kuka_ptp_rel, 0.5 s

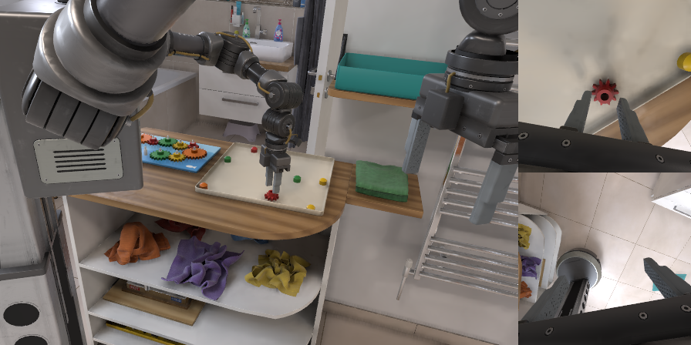R joints -30 137 33 101 -74 37 132, 476 -436 414, 0 0 -100, 0 -100 0, 110. L joints 81 30 -105 94 -71 -9 -18, 511 229 48, 0 0 -100, 15 -99 0, 38. Torso joints 792. Base. Camera 140 -755 619, 28 85 -45, 96 -28 6

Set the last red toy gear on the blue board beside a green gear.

R: PTP_REL {A1 0.04, A2 -0.05, A3 -0.01, A4 0.05, A5 -0.01, A6 -0.02, A7 -0.01}
L: PTP_REL {A1 -2.11, A2 -0.71, A3 -0.60, A4 -2.52, A5 1.89, A6 -1.10, A7 -1.85}
